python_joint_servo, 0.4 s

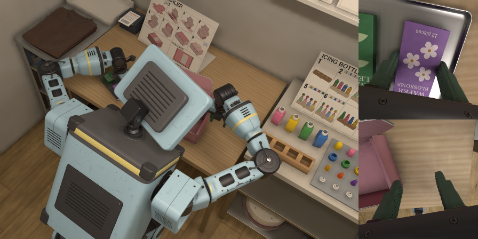R joints 126 37 -79 102 91 -99 58, 529 -161 152, 8 1 -100, 13 -99 0, 50. L joints 106 65 -76 102 81 -84 15, 526 378 22, 10 -4 -99, -35 -94 1, 57. Torso joints 305. Base. Camera -382 -461 1445, 51 28 -81, 56 -82 7
right.servo_j([2.199, 0.638, -1.387, 1.785, 1.581, -1.727, 1.016])
right.gripper.move(0.050)
left.servo_j([1.843, 1.142, -1.321, 1.784, 1.415, -1.459, 0.269])
left.gripper.move(0.057)
torso.move(0.305)
base.move(0.000, 0.000, 0.000)

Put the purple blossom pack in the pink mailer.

right.servo_j([2.199, 0.641, -1.386, 1.789, 1.582, -1.727, 1.016])
left.servo_j([1.890, 1.128, -1.288, 1.844, 1.442, -1.541, 0.347])
left.gripper.move(0.048)
